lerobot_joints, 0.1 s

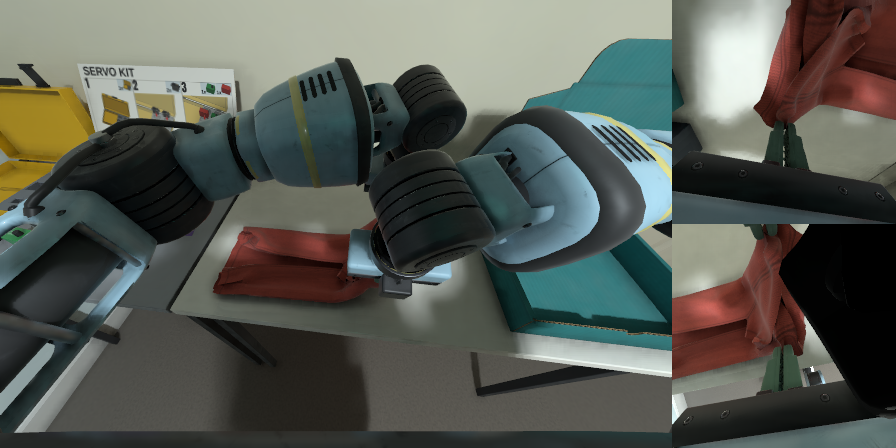R joints 130 26 -87 130 82 -98 111, 405 -75 103, 27 -4 -96, -13 -99 0, 2. L joints 127 -5 -83 75 76 -93 -108, 549 -105 116, 25 -2 -97, 12 99 1, 4. Torso joints 278. Base. Head 0 49. Camera 231 0 426, 66 0 -75, 0 -100 0
{"right_j1.pos": 129.9, "right_j2.pos": 26.1, "right_j3.pos": -86.5, "right_j4.pos": 130.3, "right_j5.pos": 82.2, "right_j6.pos": -97.5, "right_j7.pos": 110.7, "right_grip.pos": 2, "left_j1.pos": 126.9, "left_j2.pos": -4.8, "left_j3.pos": -82.6, "left_j4.pos": 74.9, "left_j5.pos": 75.9, "left_j6.pos": -93.3, "left_j7.pos": -108.5, "left_grip.pos": 4, "t1.pos": 277.8, "forward.pos": 0.0, "left.pos": 0.0, "turn_left.pos": 0.0, "pan.pos": 0.0, "tilt.pos": 48.7}

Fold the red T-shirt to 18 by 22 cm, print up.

{"right_j1.pos": 131.0, "right_j2.pos": 23.1, "right_j3.pos": -85.3, "right_j4.pos": 127.8, "right_j5.pos": 83.9, "right_j6.pos": -98.4, "right_j7.pos": 111.1, "right_grip.pos": 0, "left_j1.pos": 127.9, "left_j2.pos": -2.2, "left_j3.pos": -81.4, "left_j4.pos": 77.2, "left_j5.pos": 77.0, "left_j6.pos": -94.9, "left_j7.pos": -109.0, "left_grip.pos": 3, "t1.pos": 277.7, "forward.pos": 0.0, "left.pos": 0.0, "turn_left.pos": 0.0, "pan.pos": -0.1, "tilt.pos": 48.7}
